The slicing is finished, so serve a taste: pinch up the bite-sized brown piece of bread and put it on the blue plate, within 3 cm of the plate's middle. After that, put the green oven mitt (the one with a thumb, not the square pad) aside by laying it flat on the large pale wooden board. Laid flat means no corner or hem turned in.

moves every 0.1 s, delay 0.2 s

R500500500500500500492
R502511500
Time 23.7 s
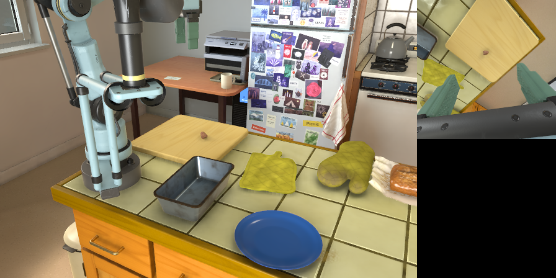C526 R481551511500600500460500592094

R505528501500500500471
R508544501
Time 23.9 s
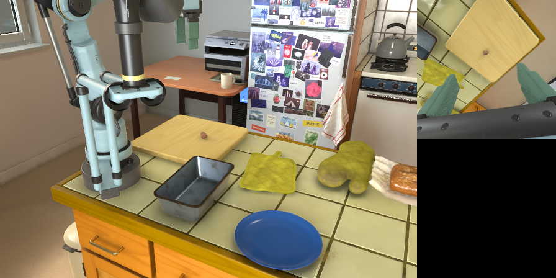C526 R481551511500600500460500592094

R510553501500500500460
R510556501500500500461
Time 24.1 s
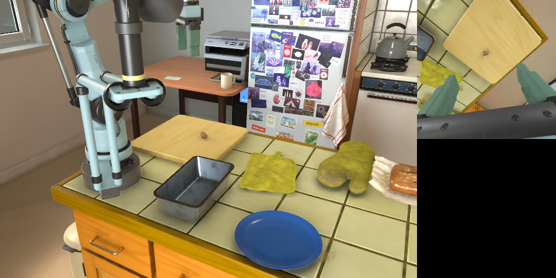C526 R482558511500600500460500592091

R511557501
R511556501
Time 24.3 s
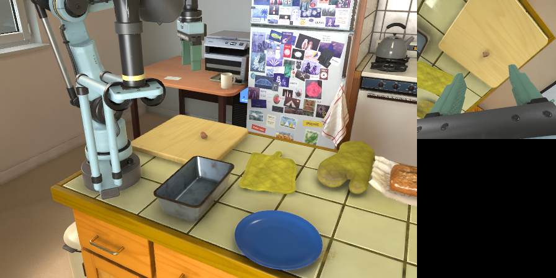C526 R484570511500600500460500592063

R510556502
R510556502
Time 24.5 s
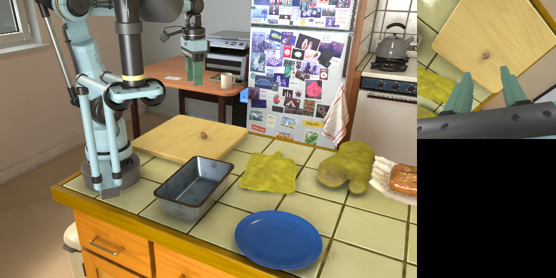C526 R486579511500600500460500592045

R510554501
R509546501
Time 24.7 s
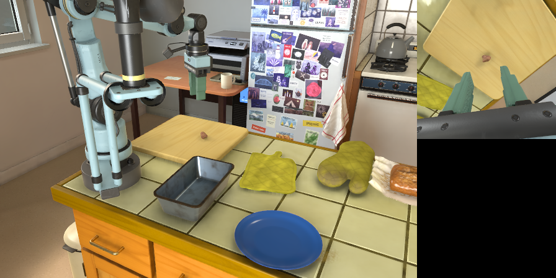C526 R489594512500600500460500592045

R507537501
R505524500
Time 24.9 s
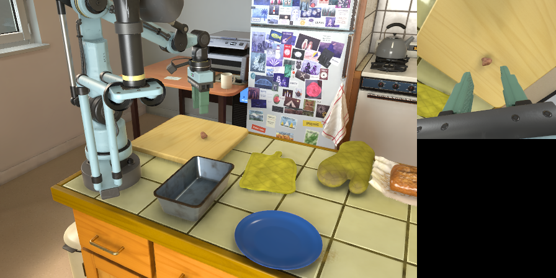C526 R491604512500600500460500592045

R502510500
hold
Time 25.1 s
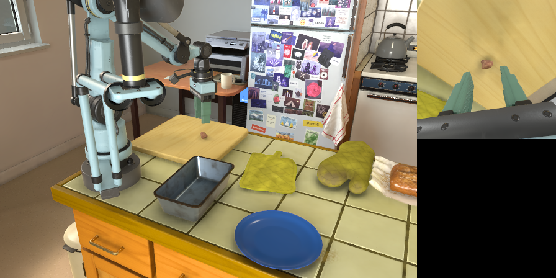C526 R492612512500600500460500592045

hold
R500502500
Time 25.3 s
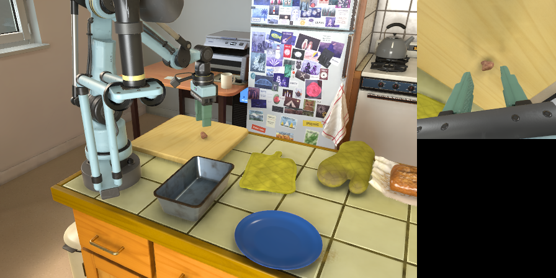C526 R492613512500600500460500592045

R500511500500502500500
R500521501500504500500
R500524501500505500500
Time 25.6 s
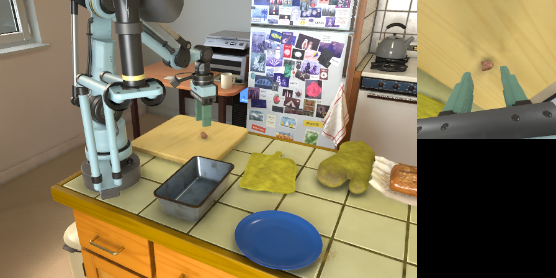C526 R492613512500600500460500592045

R499523501500504500500
R499518501
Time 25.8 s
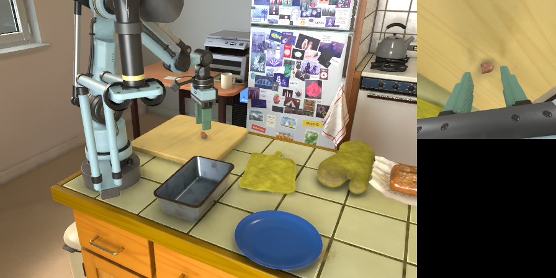C526 R492617512500600500463500593045

R500513501500501500500
R500506500
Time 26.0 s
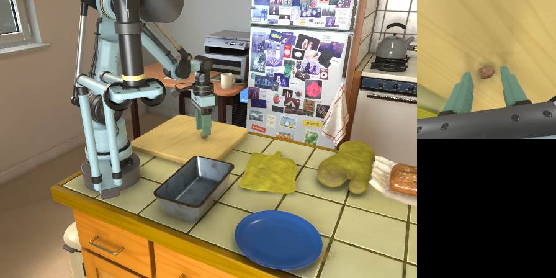C526 R492622512500600500466500594045

R500502500
hold
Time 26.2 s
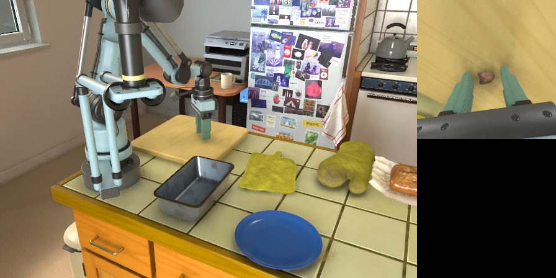C526 R492625513500600500466500594045

R500500500500500500476
hold
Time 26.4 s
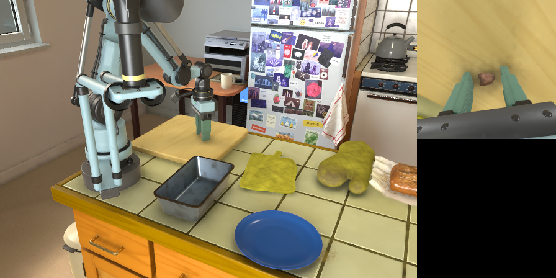C526 R492626513500600500466500594045

hold
hold
hold
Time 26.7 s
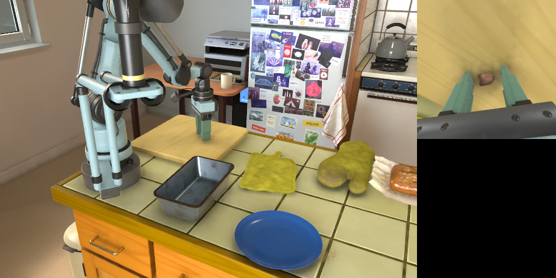C526 R492626513500600500466500594045

hold
R500498500
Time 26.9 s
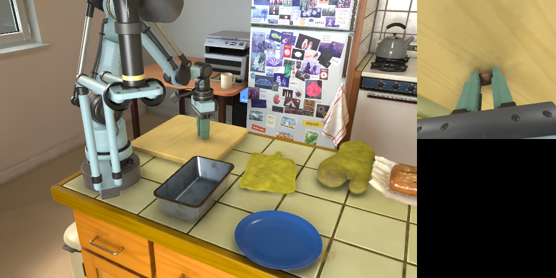C526 R492626512500600500466500594021

R500489500
R500479499
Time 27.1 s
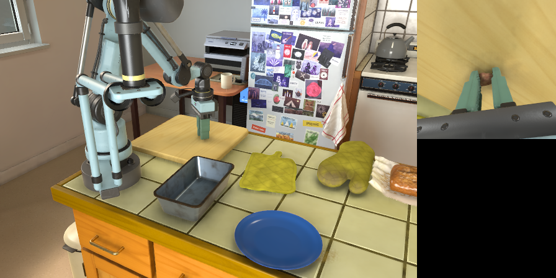C526 R492626512500600500466500594021

R502469494
R505463487
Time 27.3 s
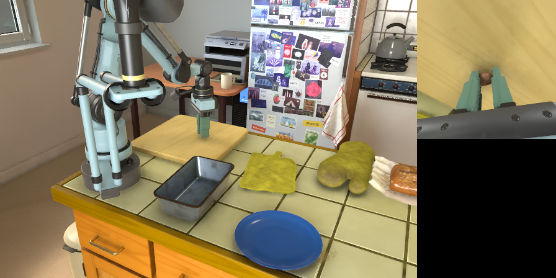C526 R492624513500600500466500594021

R507468479
R508478475
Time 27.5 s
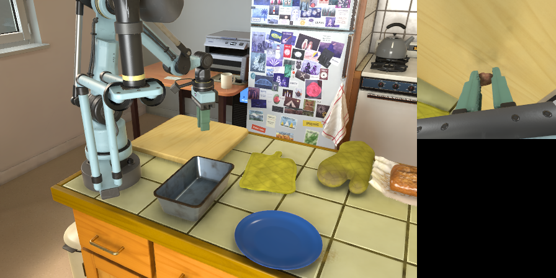C526 R493616511500600500466500594021

R506489482
R503496493
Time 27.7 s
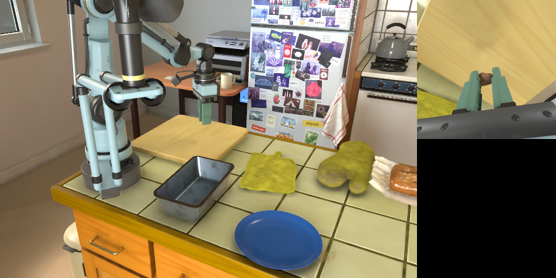C526 R494609506500600500466500594021

hold
R500500500
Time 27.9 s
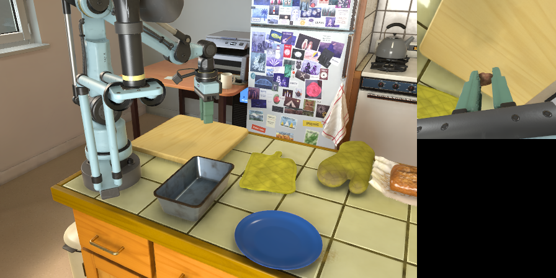C526 R495608503500600500466500594021

hold
R503499491
R509497474
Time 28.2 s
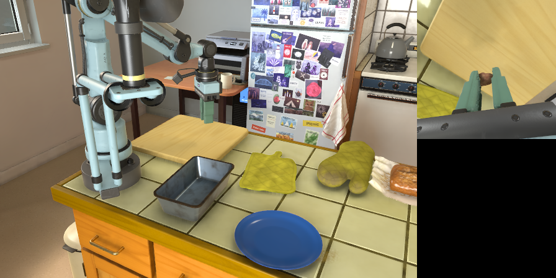C526 R495608503500600500466500594021

R513496460
R516496452
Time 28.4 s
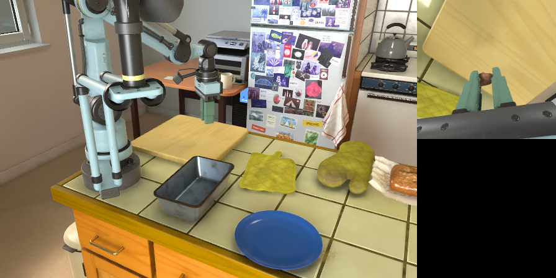C526 R496607502500600500466500594021

R517496448
R517497447
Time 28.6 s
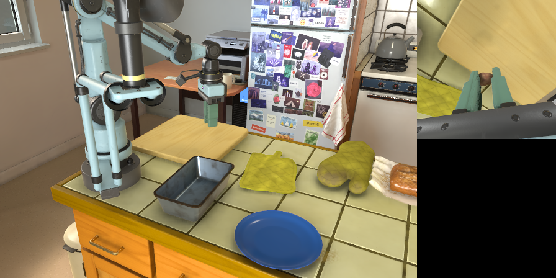C526 R499606491500600500466500594021

R517498447
R517499447
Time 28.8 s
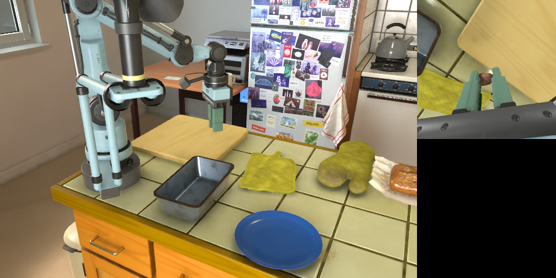C526 R503606481500600501466499594021

R518499447
R518500448
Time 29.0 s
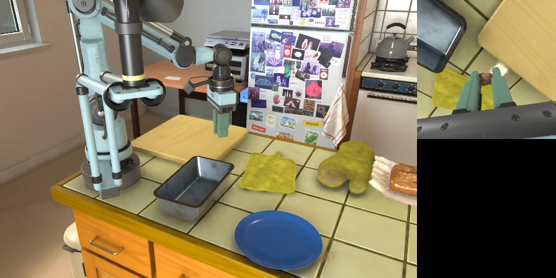C526 R506605470500600501466499594021

R518500447
R518500447
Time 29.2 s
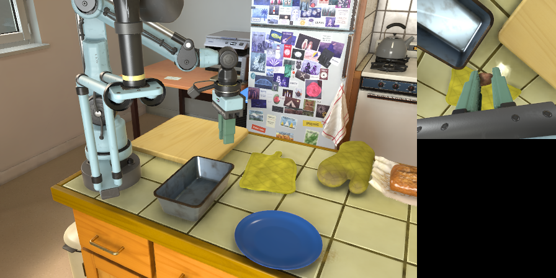C526 R510605459500600501466499594021

R518500446
R518500447
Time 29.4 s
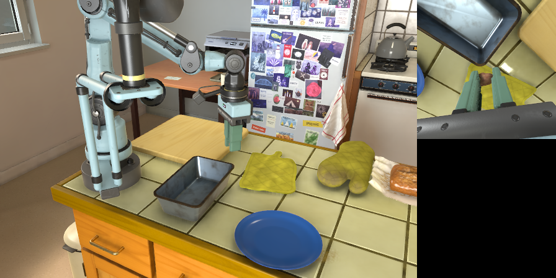C526 R513605448500600501466499594021

R518500447
R518500447
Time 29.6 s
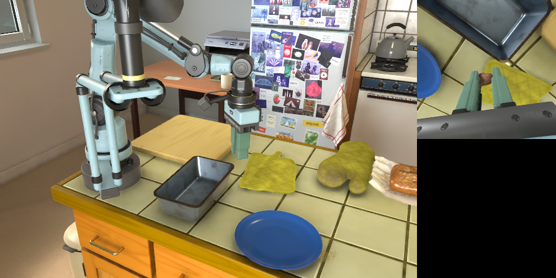C526 R516605440500600501466499594021

R518501448
R518501448
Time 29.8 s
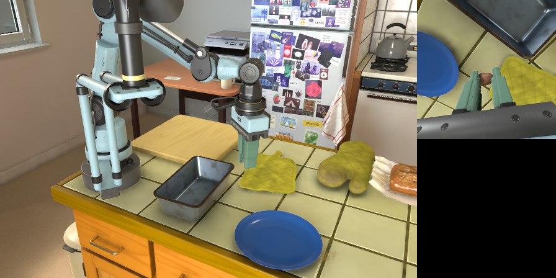C526 R521605426500600501466499594021

R518505448
R517512450
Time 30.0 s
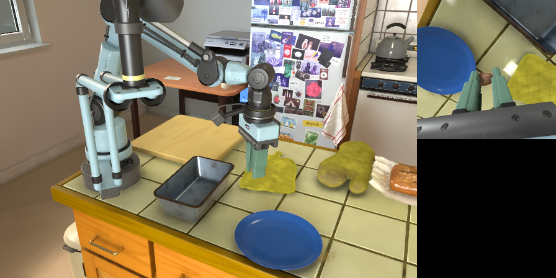C526 R524605416500600501466499594021

R515523456
R512534465
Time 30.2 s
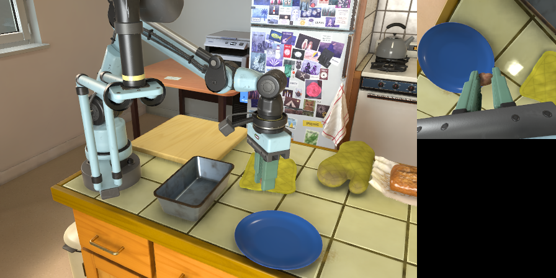C526 R528606405500600501466499594021

R508539476
R504538486
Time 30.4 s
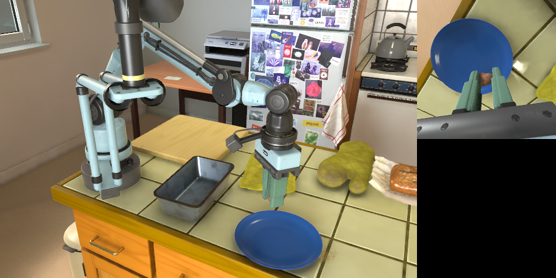C526 R530610398500600501466499594021

R502532493
R501525498
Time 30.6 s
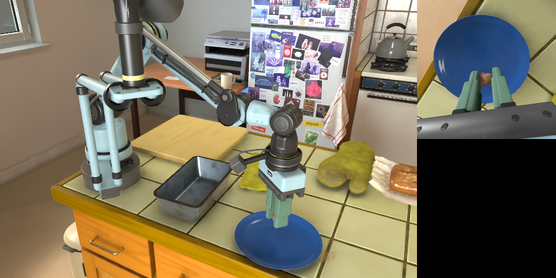C526 R532620392500600500466500594021

R501515500
hold
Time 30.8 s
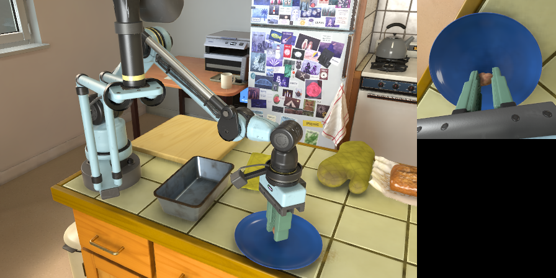C526 R533626391500600500466500594021

R500501500
hold
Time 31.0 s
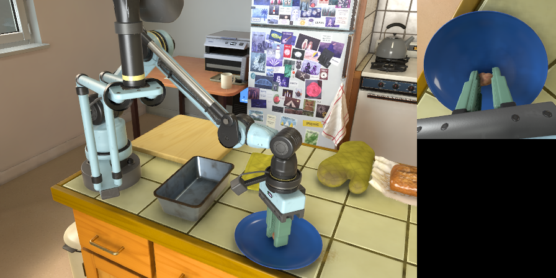C526 R533629391500600500466500594021

hold
R500500500500500500520
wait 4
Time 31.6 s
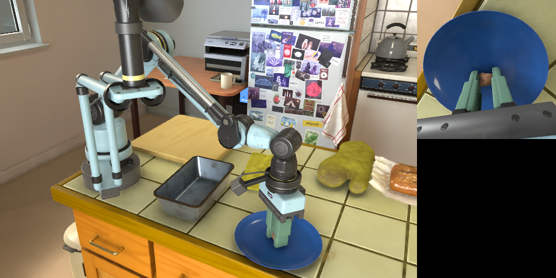C526 R533629391500600500466500594021

hold
hold
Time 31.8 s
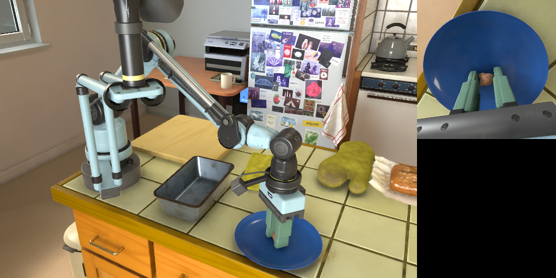C526 R533629391500600500466500594033

hold
R500492500
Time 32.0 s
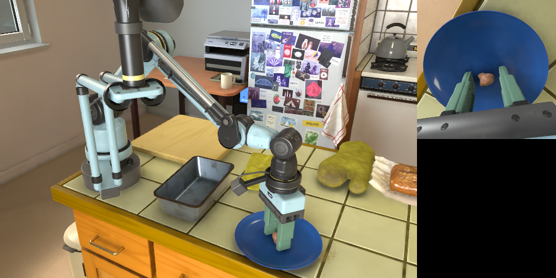C526 R533629391500600500466500594041

R500478500
R503464504500500500510
R507454509501500498500
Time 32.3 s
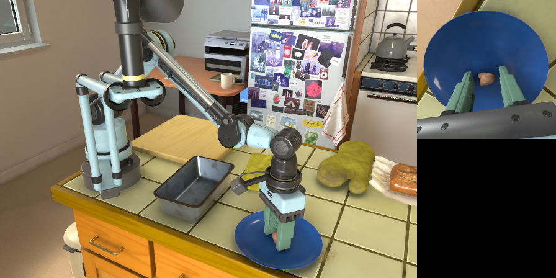C526 R533628391500600500466500594041

R516455519502499496532
R525466531502498494500
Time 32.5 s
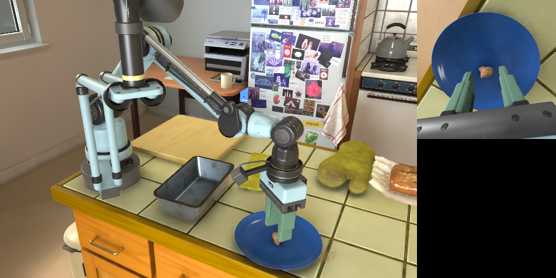C526 R533623391500600500466500594041

R533480540503497493540
R537490545503497492540
